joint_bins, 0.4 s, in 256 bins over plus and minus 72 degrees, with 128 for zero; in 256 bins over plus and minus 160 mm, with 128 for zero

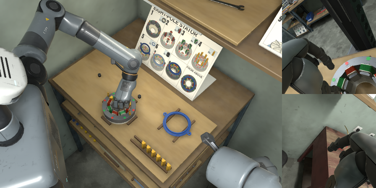R joints 63 84 -34 104 -100 82 -145, 554 -243 495, 0 0 -100, 100 0 0, 71, tips 17 -13 122, 29 105 124, 6 44 75, -13 40 67. L joints 43 83 -71 108 120 -68 -108, 375 306 114, -1 -2 -100, 61 79 -2, 21, tips 17 -21 123, 26 -72 125, 6 -45 69, -13 -41 62. Torso joints 860. Base. Camera 241 -393 1200, 17 55 -82, 95 -31 -1

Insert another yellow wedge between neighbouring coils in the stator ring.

128 128 128 128 128 128 128 188 128 128 128 128 128 128 128 128 128 128 128 128 139 103 124 125 117 131 150 58 128 128 128 128 128 128 128 129 130 128 128 130 129 128 128 128
